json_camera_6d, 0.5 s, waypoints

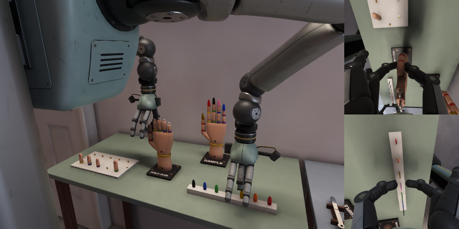R 216 220 668, 1 98 20, -44 18 -88, 16, tips 0 -18 129, 23 103 129, 0 16 131, -23 103 129. L -89 58 882, 2 97 24, 54 -21 81, 10, tips 0 12 142, 23 -78 145, 0 -15 145, -23 -77 145. Base. Camera 473, -5 -96 -27
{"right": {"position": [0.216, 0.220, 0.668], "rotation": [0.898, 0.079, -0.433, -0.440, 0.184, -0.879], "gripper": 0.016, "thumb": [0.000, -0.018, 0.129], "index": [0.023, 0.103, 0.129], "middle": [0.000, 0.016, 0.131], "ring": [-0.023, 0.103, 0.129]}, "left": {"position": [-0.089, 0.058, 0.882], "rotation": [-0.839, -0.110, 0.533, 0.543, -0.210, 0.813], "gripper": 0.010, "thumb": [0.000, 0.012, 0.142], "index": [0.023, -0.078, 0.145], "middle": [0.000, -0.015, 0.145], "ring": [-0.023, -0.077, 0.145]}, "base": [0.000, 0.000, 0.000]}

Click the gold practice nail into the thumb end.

{"right": {"position": [0.216, 0.220, 0.669], "rotation": [0.898, 0.078, -0.433, -0.440, 0.184, -0.879], "gripper": 0.015, "thumb": [0.000, -0.017, 0.129], "index": [0.023, 0.103, 0.129], "middle": [0.000, 0.016, 0.131], "ring": [-0.023, 0.103, 0.129]}, "left": {"position": [-0.090, 0.055, 0.881], "rotation": [-0.839, -0.111, 0.532, 0.544, -0.209, 0.813], "gripper": 0.001, "thumb": [0.000, -0.019, 0.122], "index": [0.023, -0.078, 0.145], "middle": [0.000, 0.035, 0.107], "ring": [-0.023, -0.077, 0.145]}, "base": [0.000, 0.000, 0.000]}
